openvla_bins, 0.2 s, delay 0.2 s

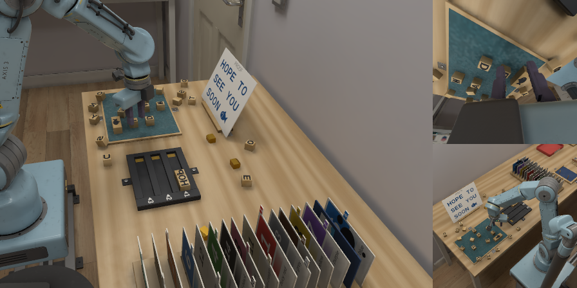R -210 -83 1091, -4 82 57, -52 48 -71, 34. Camera 632, 5 -81 -58

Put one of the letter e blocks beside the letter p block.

110 115 149 130 109 115 121
